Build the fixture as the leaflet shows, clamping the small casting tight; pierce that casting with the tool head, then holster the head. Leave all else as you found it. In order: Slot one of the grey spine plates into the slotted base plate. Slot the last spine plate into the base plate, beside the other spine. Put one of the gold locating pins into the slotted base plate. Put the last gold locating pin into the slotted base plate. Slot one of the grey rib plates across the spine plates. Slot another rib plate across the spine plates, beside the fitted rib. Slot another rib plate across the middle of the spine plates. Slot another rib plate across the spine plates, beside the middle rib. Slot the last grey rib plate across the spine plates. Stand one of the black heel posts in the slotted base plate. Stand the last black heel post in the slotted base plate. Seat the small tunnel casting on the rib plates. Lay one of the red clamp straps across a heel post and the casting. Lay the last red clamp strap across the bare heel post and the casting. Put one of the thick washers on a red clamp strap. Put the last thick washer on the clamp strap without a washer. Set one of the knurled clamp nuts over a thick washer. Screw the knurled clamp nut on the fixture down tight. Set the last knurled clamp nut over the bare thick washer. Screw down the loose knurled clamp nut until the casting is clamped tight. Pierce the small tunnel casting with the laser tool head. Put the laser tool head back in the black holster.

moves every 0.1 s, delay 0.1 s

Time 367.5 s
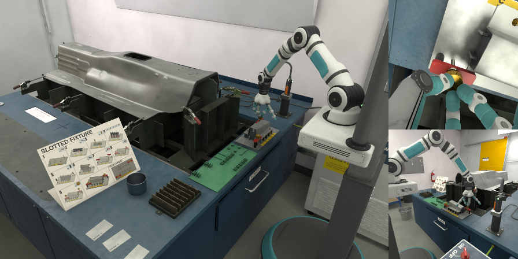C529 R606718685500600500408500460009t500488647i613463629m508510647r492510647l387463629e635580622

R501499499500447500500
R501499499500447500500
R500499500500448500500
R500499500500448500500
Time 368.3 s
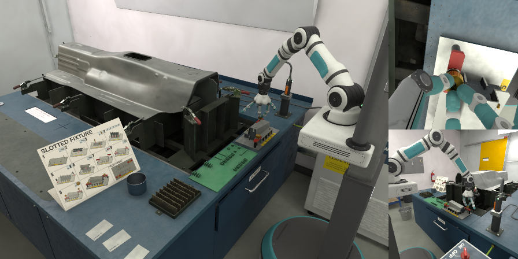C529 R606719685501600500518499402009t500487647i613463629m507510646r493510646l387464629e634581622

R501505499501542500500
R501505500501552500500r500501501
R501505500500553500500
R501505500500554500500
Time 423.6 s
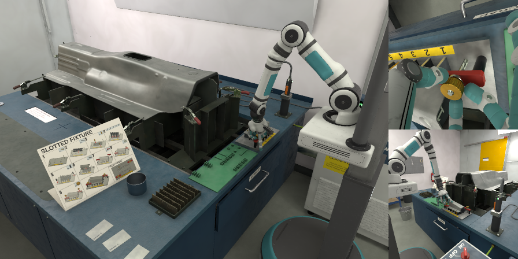C529 R592724628518592535405506532034t500474645i598469641m517517645r487522646l398467639e609569589

Ri510496492m499505502
Ri507497494m499503502l495498495
hold
Rm500499500l497499498
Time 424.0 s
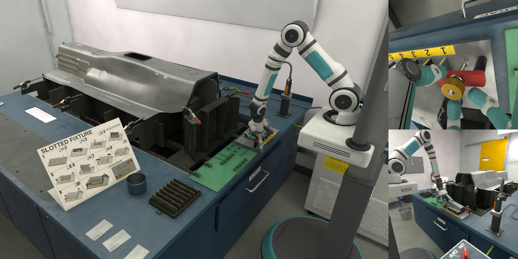C529 R592724628518592535405506532038t500474647i611464631m516523647r485522647l389464631e609569589

Rt500499500i501500499
R501495500
R501488500
R502480501497500502500i502499498l499500499
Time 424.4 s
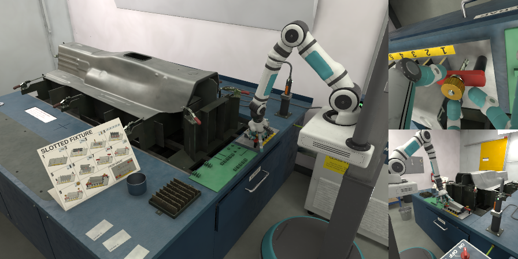C529 R592723628518592535405506532039t500473647i611464631m516522647r485522647l388463630e609569588

R502474502492500504500
R503474502489500505500
R503478502487500506500i501500499
R503481502487500506500
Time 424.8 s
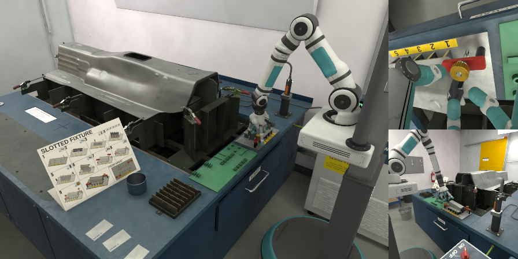C529 R592713628513596526405504532039t500473647i613463629m516522647r485522647l389464631e619561587

R502482502487500507500
R503482501486500507500
R506472498489500505500
R511459495493500504500r499500500
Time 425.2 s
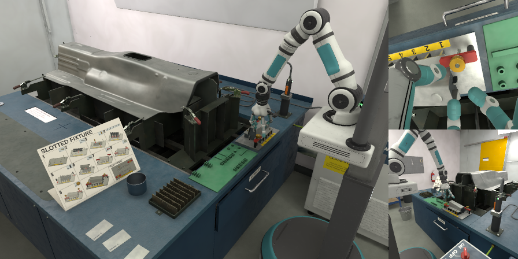C529 R593704628503600505405501531039t500473647i613463629m516522647r485522647l389464631e632554587

R519459498495507503500t500496500m502503500r497503500
R525469507495517502500t500493500m504506500r495506500
R532481521493530503500t500490500m506508500r494508500
R539489535492541505500t500490500m506509500r493509500
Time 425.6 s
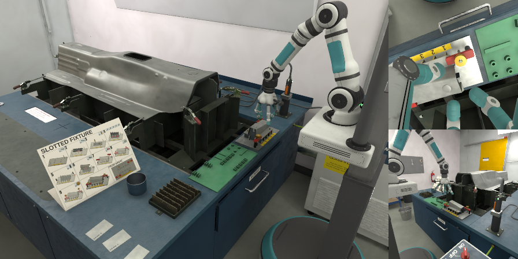C529 R600690628499600499409499542045t500469647i613463629m518525647r482525647l389464631e642548581

R544492542493547506500t500492500m505507500
R545493542494549507500
R545493541496549509500
R544494541498548509500
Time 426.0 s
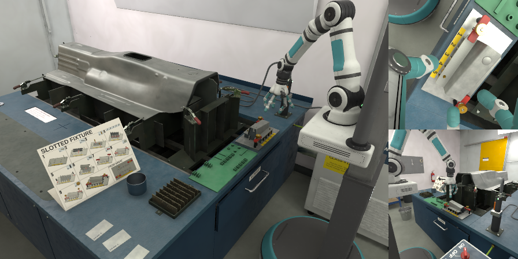C529 R617686645485599492456500590066t500458647i613463629m524533647r476533647l389464631e651548586

R544494540500548509500
R544494539502548509500
R543493540504549509500
R541494541506548509500
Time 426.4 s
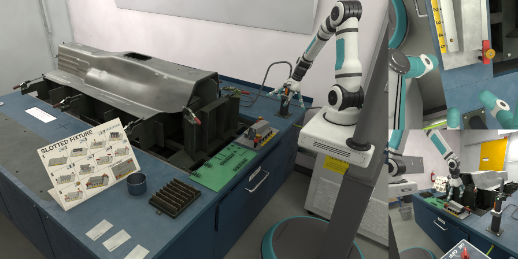C529 R636683663470595508527501596068t500458647i613463629m525534647r475534647l389464631e661548590

R534496537508536509500
R527498531510520510500
R523499528512511511500
R522499528514506511500
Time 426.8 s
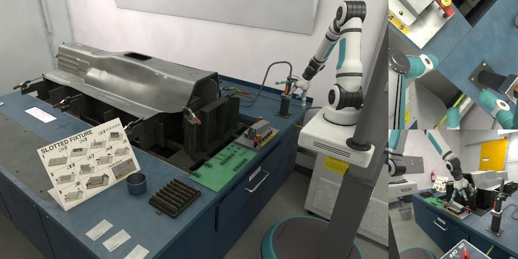C529 R652682681466587536574501568068t500458647i613463629m525534647r475534647l389464631e668550593

R521499530516503512500
R521500532517501513500
R522501534518500514500
R523501537520500516500
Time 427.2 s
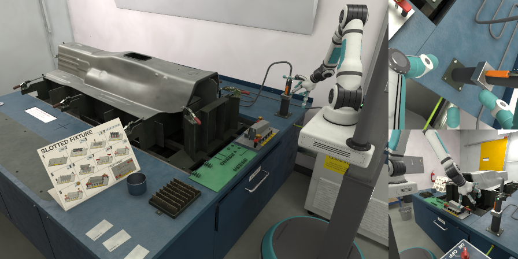C529 R660681693455572553577501564068t500458647i613463629m525534647r475534647l389464631e675555601

R521501534519500515500
R516501524514500511500
R508500512508500506500
R502499504504500502500
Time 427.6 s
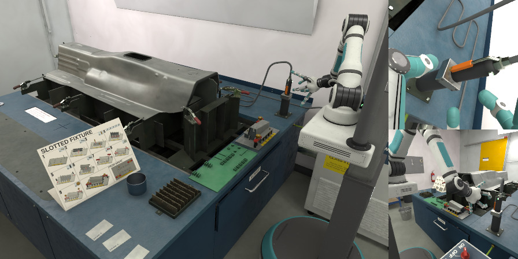C529 R669681709442545568576500564068t500458647i613463629m525534647r475534647l389464631e686568614

hold
hold
hold
hold
R499499498
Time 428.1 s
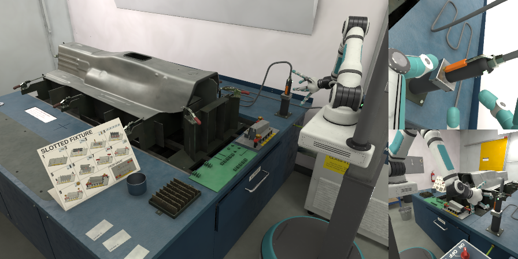C529 R669681709442543569576499564068t500458647i613463629m525534647r475534647l389464631e687569614

R498499497
hold
R498499498
hold
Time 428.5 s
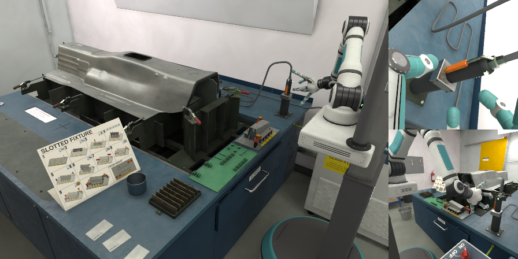C529 R668681709442543569576500564068t500458647i613463629m525534647r475534647l389464631e686568614

hold
R499501504
R499504510501501501500
R498508519501502501500
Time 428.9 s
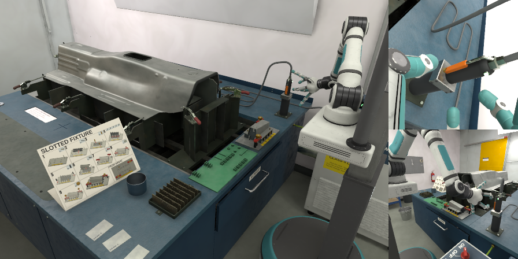C529 R668682711442542570577500564068t500458647i613463629m525534647r475534647l389464631e686570616

R498512526501503501500
R496513529501504500500
R495513529501504500500
R492512525
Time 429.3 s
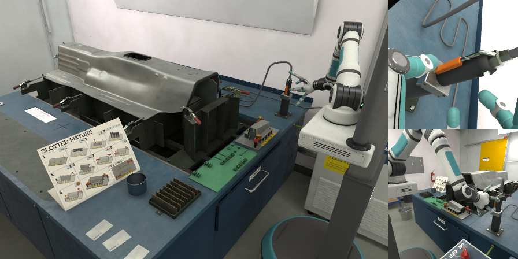C529 R667687722445541572579500561068t500458647i613463629m525534647r475534647l389464631e685576621

R489510520501501500500
R489508517
R489507513
R492505509
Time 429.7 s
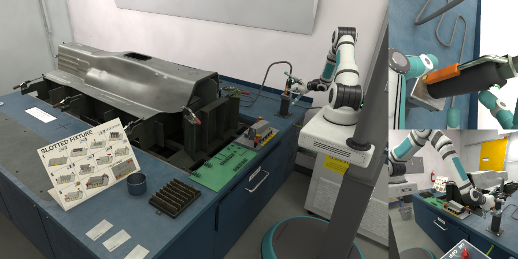C529 R663692731445540573580499560068t500458647i613463629m525534647r475534647l389464631e683583627

R495502507
R497501503
hold
hold
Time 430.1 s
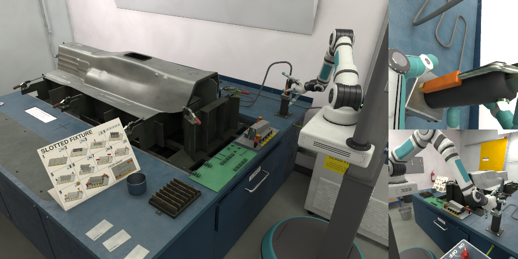C529 R661694734446540574580499560068t500458647i613463629m525534647r475534647l389464631e681586629

hold
Rt500504500m497497500r502497500
Rt500506500m497495500r503496500
Rt500506500m497495500r503496500
Rt500506500m497495500r503496500
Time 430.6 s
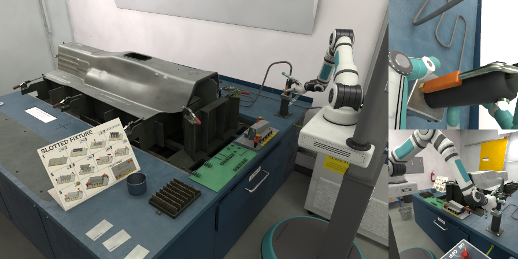C529 R661694734446540574580499560060t500462647i613463629m523531647r477531647l389464631e681586629

Rt500506500m496496500r503496500
Rt500506500m496496500r503496500
Rt500506500m499499500r503495500
Rt500502499m499498499r501499499
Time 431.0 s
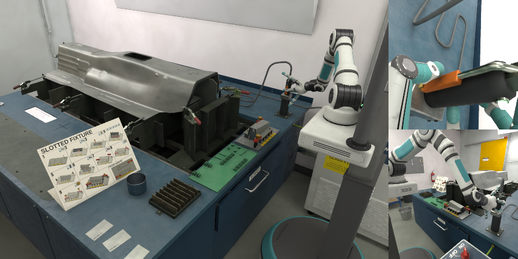C529 R661694734446540574580499560050t500469647i613463629m520527647r480527647l389464631e681586629

Rt500513494i497501503m492489495r507490495l500500499
Rt500524487i494502505m485480489r514481489l503501502
Rt500531481i494502505m481475484r518475484l505502504
Rt500527483i494502505l505502504
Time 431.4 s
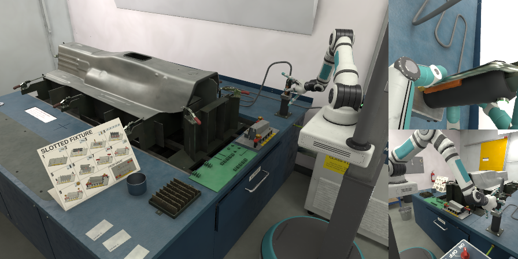C529 R661694734446540574580499560042t500474645i608465633m518525646r482525646l395466636e681586629

Rt500527483i494502505m483476484r517476485l503501503
Ri494502505l502500501
Ri494502504
Ri494502504l502501501
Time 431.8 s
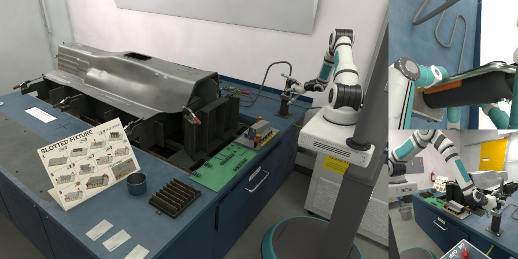C529 R660694734446541574580499560041t500475645i602467638m517524646r483525646l400467640e681586629

Ri495502503l504502503
Ri494502503m482476484l505502503
hold
R500496498i495501503
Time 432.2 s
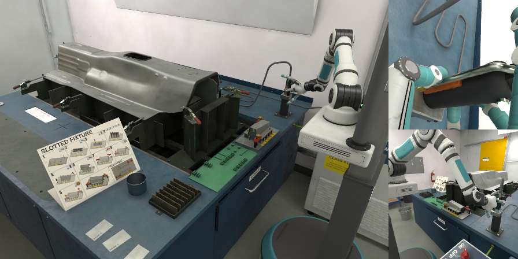C529 R660694734446541574580499560041t500475645i594470643m517524646r483525646l405469643e681586629

R500493499499500500500i495501502l502501501
R499488499l503501501
R499484500499500500500
R499479500m485477485l503501501
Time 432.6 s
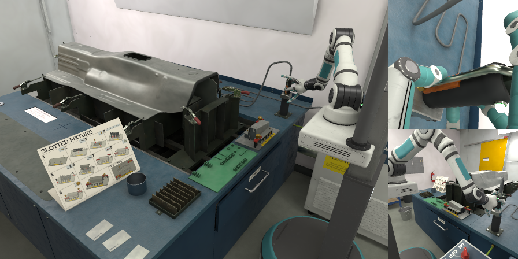C529 R660691735446543573580499559041t500475645i589471645m516524646r482525646l408470644e681583628

R500474500l503501501
R500472499
R501469498
R501467497
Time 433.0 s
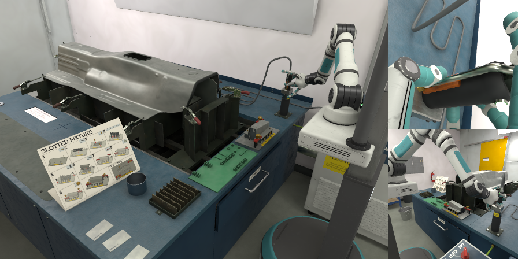C529 R660683735447543573580499559041t500475645i589471645m516524646r482525646l411471645e680579625

R501463498
R501460498
R500459499
R500459498
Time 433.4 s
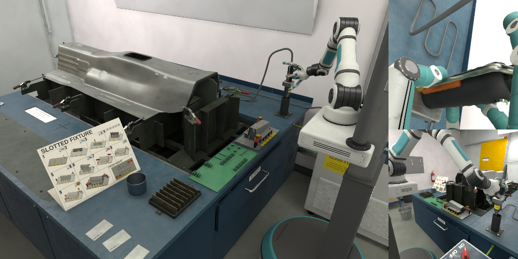C529 R660668735447543573580499559041t500475645i589471645m515525646r481524646l411471645e678570618

R500459498t500527484m486476485r519477485
R500462495501499502500
R498468491
R495477484500496501500
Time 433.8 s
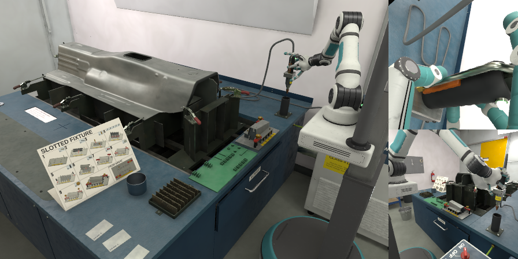C529 R659651733446542572580500560041t500474645i589471645m516524646r482524646l411471645e676561609

R491485476500491501500
R488492469501488501500
R487497465501488501500
R486500463501488501500
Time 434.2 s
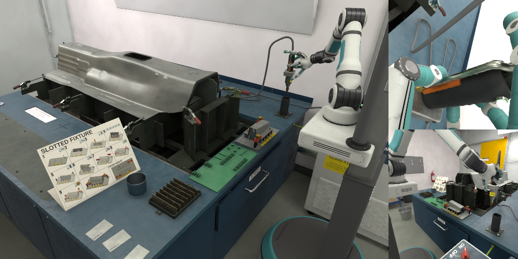C529 R655648723437543565572500570040t500474645i589471645m516524646r482524646l411471645e676558605

R485501462500487501500
R485501462500487501500
R486501462500487501500
R485501463501487501500
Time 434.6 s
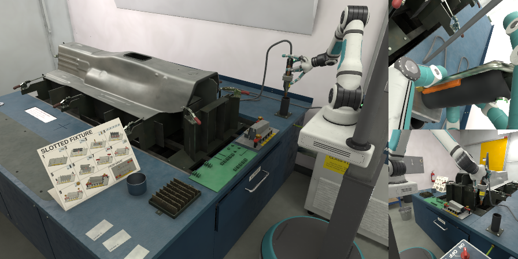C529 R648650707426543553558500581040t500474645i589471645m516524646r482524646l411471645e676555601

R484501464501487501500
R482502466500487501500
R481504468500487501500m486475484
R480506471500490501500
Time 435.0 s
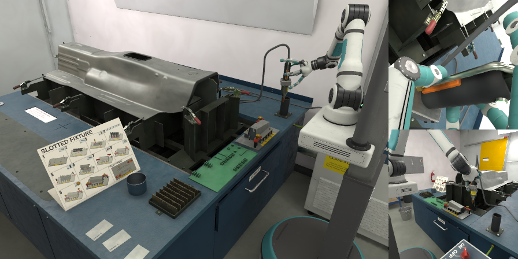C529 R640651693418543538542500591040t500474645i589471645m515524646r482524646l411471645e675553598

R480506474
R479505476
R478506477
R477508479
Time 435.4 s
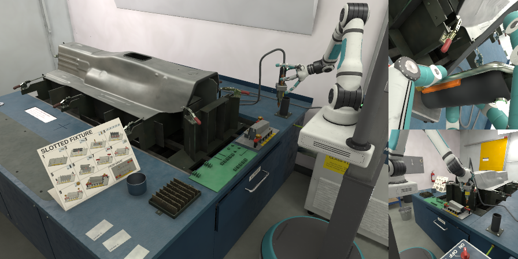C529 R631655682416542533537500593040t500474645i589471645m515524646r482523646l411471645e672552596

R476509481t499527483m488475484r519479484
R475509482
R475509481
R475509481
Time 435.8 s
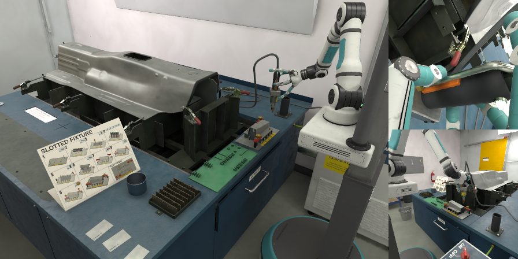C529 R620660675416542533537500593040t500474645i589471645m516524646r482524645l411471645e668551595

R475509482
R478508484
R484505487t499528483m488476485r518479486
R492502492
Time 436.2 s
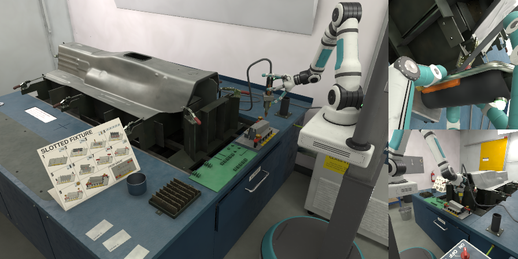C529 R609666668416542533537500593040t500474645i589471645m516523646r483524645l411471645e663551595

R497499496
hold
hold
hold
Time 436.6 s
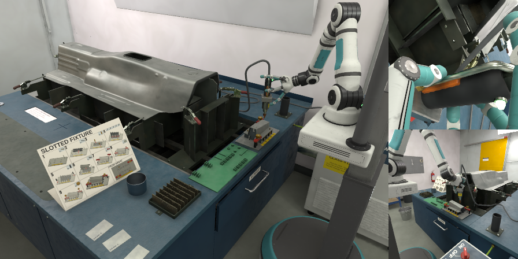C529 R608666667416542533537500593040t500474645i589471645m516523646r483524645l411471645e663551595

hold
R502496498
hold
Rt499528483m489475485r516479486
hold
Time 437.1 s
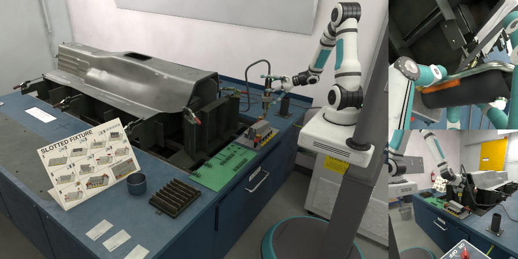C529 R608666667416542533537500593040t500474645i589471645m516523646r483524645l411471645e663551595

hold
R502502499500498501500
R502506499499497502500
R501508499499497502500
R501507498500497502500
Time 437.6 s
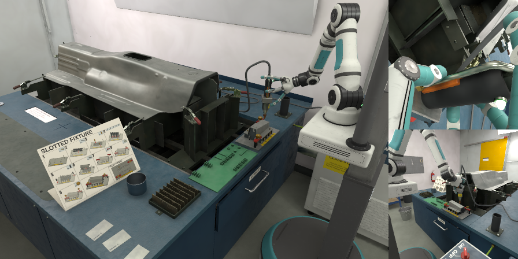C529 R608668667415542531535501594040t500474646i589471645m516523646r483524645l411471645e663552598

R501505497500498501500
R501503498
R501501499
R501501499
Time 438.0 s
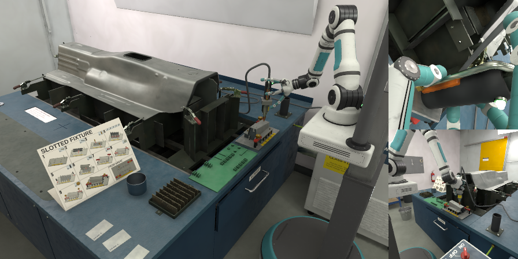C529 R608671667414542529533502594040t500474646i589471645m516523646r483524645l411471645e663555601

hold
hold
Rt499528483m490474485r515478487
hold
R501498498
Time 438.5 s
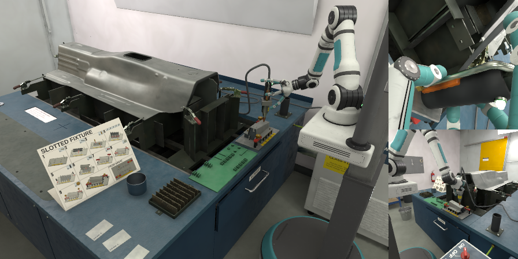C529 R608672667414542529533502594040t500473646i589471645m516523646r483524645l411471645e663555602

R501499498
R501499498
R501498499
R501498499
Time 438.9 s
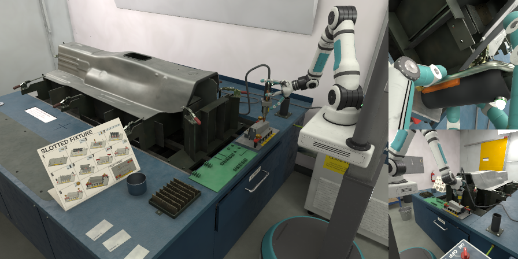C529 R608673667414542529533502594040t500473646i589471645m516523646r483524645l411471645e663555603

hold
hold
hold
R501498498
R501499498
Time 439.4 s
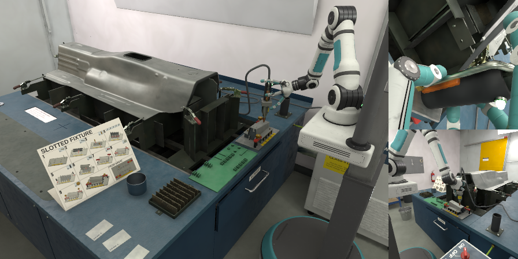C529 R608673667414542529533502594040t500473646i589471645m516523646r483524645l411471645e663556603

hold
hold
hold
Rt499528483m490474485r513478487
Rt499528483
Rt499528482
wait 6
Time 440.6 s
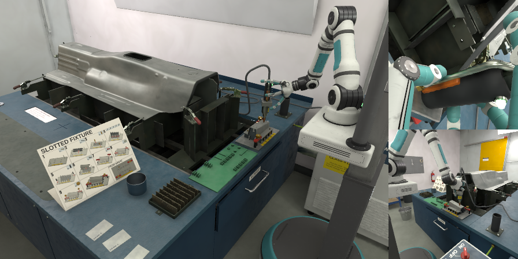C529 R608673666414541529533502594040t500473646i589471645m517523646r484523645l411471645e663556603

R500492499
R501484499
R502476500
R505472501t499529482r512477487
